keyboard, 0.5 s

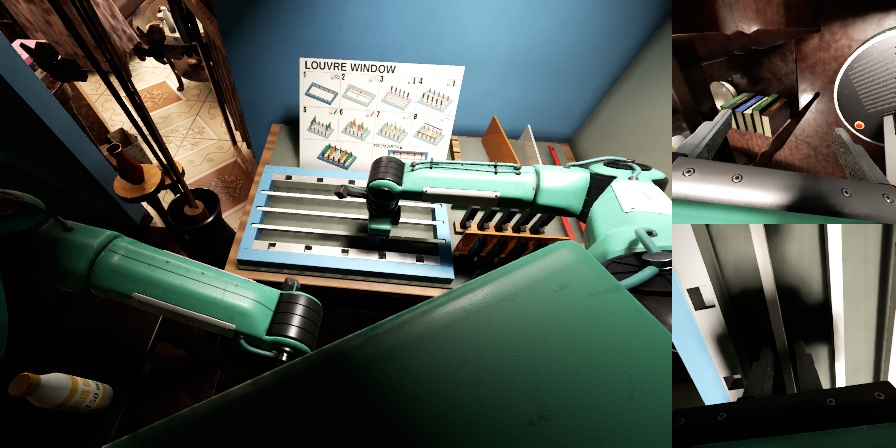R 97 673 422, -1 100 0, 10 0 100, 23. L -159 622 124, -48 87 -3, 82 44 -36, 110. Base. Head -24 56. Camera 712, 0 83 56, 100 0 0

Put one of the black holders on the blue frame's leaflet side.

R> d7 r29 w1 e2 z7
